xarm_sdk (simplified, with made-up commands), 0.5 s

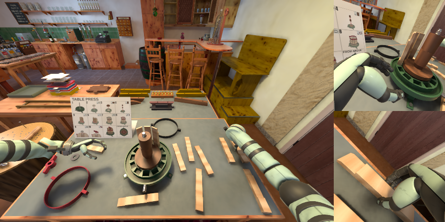R 518 -450 12, 0 0 -100, 2 -100 0, 25, tips 13 19 104, 21 57 106, 5 57 105. L 422 323 143, -35 -81 -47, -92 39 2, 42, tips 13 -12 104, 20 -67 105, 6 -67 105. Base. Head 0 32. Camera 123 1 631, 79 0 -62, 0 -100 0
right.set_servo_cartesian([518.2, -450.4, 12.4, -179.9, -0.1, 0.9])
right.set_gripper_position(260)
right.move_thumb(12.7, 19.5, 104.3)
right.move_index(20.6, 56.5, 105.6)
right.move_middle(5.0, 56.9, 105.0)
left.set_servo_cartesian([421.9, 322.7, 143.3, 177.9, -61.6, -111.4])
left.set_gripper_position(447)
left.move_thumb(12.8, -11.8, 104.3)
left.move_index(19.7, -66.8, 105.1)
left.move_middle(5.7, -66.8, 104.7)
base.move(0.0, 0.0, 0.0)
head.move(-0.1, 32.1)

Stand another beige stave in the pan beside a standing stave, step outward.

right.set_servo_cartesian([518.1, -447.0, 23.1, -179.9, -0.1, 1.4])
right.set_gripper_position(103)
right.move_thumb(14.8, 41.9, 97.4)
right.move_index(19.0, 44.7, 102.4)
right.move_middle(4.6, 47.0, 101.2)
left.set_servo_cartesian([422.3, 322.7, 143.1, 178.0, -61.6, -111.4])
left.set_gripper_position(452)
left.move_thumb(12.9, -11.1, 104.3)
head.move(-0.3, 32.1)
